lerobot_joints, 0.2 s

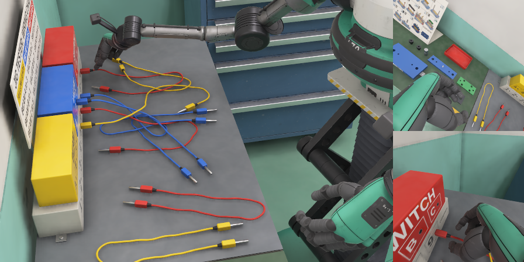R joints 24 34 15 66 -11 -62 102, 514 -681 67, 53 -16 -83, -30 -95 -1, 13, tips 15 27 124, 15 67 125, 6 44 72, -10 40 66, -21 39 60. L joints 53 112 -52 127 119 -36 63, 422 304 318, 14 -81 -57, -81 -42 40, 25, tips 15 -26 124, 21 -67 126, 4 -67 125, -12 -68 122, -27 -69 109. Torso joints 270. Base. Camera 805 769 939, -30 -72 -62, -91 41 -3
{"right_j1.pos": 23.5, "right_j2.pos": 34.2, "right_j3.pos": 15.3, "right_j4.pos": 65.7, "right_j5.pos": -11.1, "right_j6.pos": -61.8, "right_j7.pos": 102.0, "right_grip.pos": 14, "right_thumb_x.pos": 15.4, "right_thumb_y.pos": 27.3, "right_thumb_z.pos": 124.2, "right_index_x.pos": 15.4, "right_index_y.pos": 67.4, "right_index_z.pos": 125.1, "right_middle_x.pos": 6.3, "right_middle_y.pos": 44.0, "right_middle_z.pos": 71.9, "right_ring_x.pos": -9.7, "right_ring_y.pos": 40.2, "right_ring_z.pos": 65.9, "right_little_x.pos": -21.5, "right_little_y.pos": 39.0, "right_little_z.pos": 59.6, "left_j1.pos": 53.2, "left_j2.pos": 112.2, "left_j3.pos": -52.0, "left_j4.pos": 126.8, "left_j5.pos": 118.8, "left_j6.pos": -35.6, "left_j7.pos": 63.2, "left_grip.pos": 26, "left_thumb_x.pos": 15.3, "left_thumb_y.pos": -26.4, "left_thumb_z.pos": 124.3, "left_index_x.pos": 21.0, "left_index_y.pos": -66.5, "left_index_z.pos": 125.6, "left_middle_x.pos": 4.1, "left_middle_y.pos": -66.9, "left_middle_z.pos": 125.4, "left_ring_x.pos": -12.4, "left_ring_y.pos": -67.6, "left_ring_z.pos": 121.6, "left_little_x.pos": -27.4, "left_little_y.pos": -69.4, "left_little_z.pos": 109.4, "t1.pos": 270.3, "forward.pos": 0.0, "left.pos": 0.0, "turn_left.pos": 0.0}

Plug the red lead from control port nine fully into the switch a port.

{"right_j1.pos": 22.7, "right_j2.pos": 29.9, "right_j3.pos": 14.8, "right_j4.pos": 73.1, "right_j5.pos": -18.3, "right_j6.pos": -73.3, "right_j7.pos": 110.3, "right_grip.pos": 14, "right_thumb_x.pos": 15.6, "right_thumb_y.pos": 26.4, "right_thumb_z.pos": 124.2, "right_index_x.pos": 14.6, "right_index_y.pos": 67.2, "right_index_z.pos": 125.2, "right_middle_x.pos": 6.3, "right_middle_y.pos": 44.1, "right_middle_z.pos": 73.2, "right_ring_x.pos": -9.8, "right_ring_y.pos": 40.2, "right_ring_z.pos": 66.1, "right_little_x.pos": -21.4, "right_little_y.pos": 39.0, "right_little_z.pos": 59.5, "left_j1.pos": 53.0, "left_j2.pos": 112.0, "left_j3.pos": -52.0, "left_j4.pos": 126.6, "left_j5.pos": 118.6, "left_j6.pos": -35.5, "left_j7.pos": 63.3, "left_grip.pos": 27, "left_thumb_x.pos": 15.3, "left_thumb_y.pos": -26.5, "left_thumb_z.pos": 124.4, "left_index_x.pos": 20.9, "left_index_y.pos": -66.5, "left_index_z.pos": 125.6, "left_middle_x.pos": 4.1, "left_middle_y.pos": -67.3, "left_middle_z.pos": 125.4, "left_ring_x.pos": -12.4, "left_ring_y.pos": -67.5, "left_ring_z.pos": 121.7, "left_little_x.pos": -27.3, "left_little_y.pos": -69.8, "left_little_z.pos": 109.4, "t1.pos": 271.3, "forward.pos": -0.3, "left.pos": 0.0, "turn_left.pos": 0.0}
